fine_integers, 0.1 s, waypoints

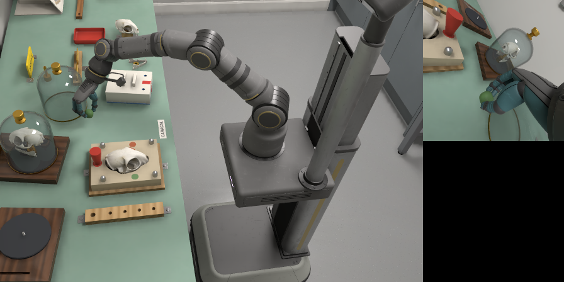R 602 -154 77, 0 -1 -100, 86 51 0, 20, tips 13 17 105, 20 51 106, 6 50 106. Base. Camera 456 855 1079, -17 -64 -75, -98 17 8
60247,-15444,7657,15577,27199,-149,2004,1264,1746,10494,1999,5054,10567,562,4966,10593,0,0,0

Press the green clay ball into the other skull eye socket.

58911,-13253,10073,15687,27215,13,504,1355,2613,10379,1904,4514,10393,523,4554,10428,32,16,6
